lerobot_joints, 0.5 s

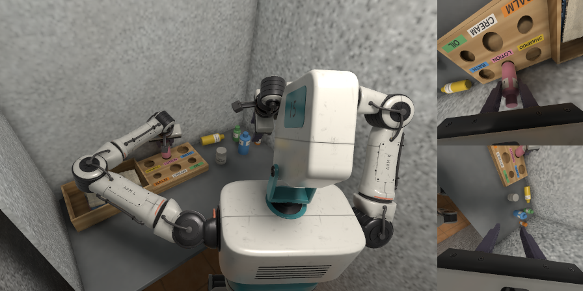R joints 148 7 -92 92 -63 92 -4, 381 30 1136, 50 -2 -87, 87 -3 50, 57. L joints 124 65 -119 106 77 -69 57, 560 383 915, 51 13 -85, -25 97 0, 41. Torso joints 241. Base. Camera -302 205 1666, 75 -6 -66, -4 -100 4
{"right_j1.pos": 147.5, "right_j2.pos": 7.5, "right_j3.pos": -92.2, "right_j4.pos": 92.4, "right_j5.pos": -62.8, "right_j6.pos": 91.6, "right_j7.pos": -3.9, "right_grip.pos": 44, "left_j1.pos": 123.5, "left_j2.pos": 65.1, "left_j3.pos": -118.8, "left_j4.pos": 106.1, "left_j5.pos": 77.1, "left_j6.pos": -69.5, "left_j7.pos": 57.0, "left_grip.pos": 32, "t1.pos": 241.1, "forward.pos": 0.0, "left.pos": 0.0, "turn_left.pos": 0.0}

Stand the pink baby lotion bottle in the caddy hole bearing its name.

{"right_j1.pos": 147.5, "right_j2.pos": 7.5, "right_j3.pos": -92.2, "right_j4.pos": 92.4, "right_j5.pos": -62.8, "right_j6.pos": 91.6, "right_j7.pos": -3.9, "right_grip.pos": 44, "left_j1.pos": 122.6, "left_j2.pos": 65.2, "left_j3.pos": -119.0, "left_j4.pos": 106.3, "left_j5.pos": 76.2, "left_j6.pos": -68.7, "left_j7.pos": 57.5, "left_grip.pos": 30, "t1.pos": 241.1, "forward.pos": 0.2, "left.pos": 0.0, "turn_left.pos": 0.0}
